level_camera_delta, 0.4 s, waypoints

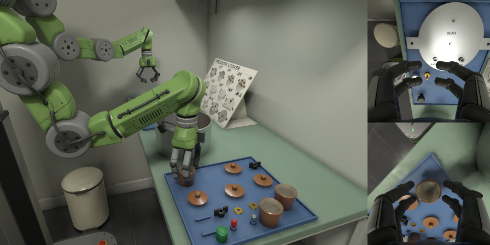R 6 409 571, -1 100 0, 36 0 93, 58, tips 18 -37 147, 18 37 147, -18 37 147, -18 -37 146. L -205 319 1290, 0 100 0, 96 0 30, 24, tips 18 20 131, 18 -20 131, -18 -20 131, -18 20 131. Base. Camera 465, 0 41 91, 100 1 0

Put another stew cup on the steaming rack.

R500505499500500500485t500508500i500492500m500492500r500508500 L500500500500500500501t500500500i500499500m500499500r500500500 B500500500
